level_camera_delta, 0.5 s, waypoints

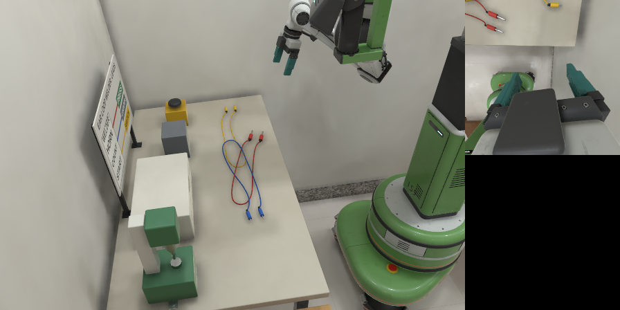R 149 702 1350, -27 96 -2, -31 -7 95, 94. Base. Camera 910, -4 65 76, 100 7 0

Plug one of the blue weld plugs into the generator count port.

R349560401506472549500 B500500500
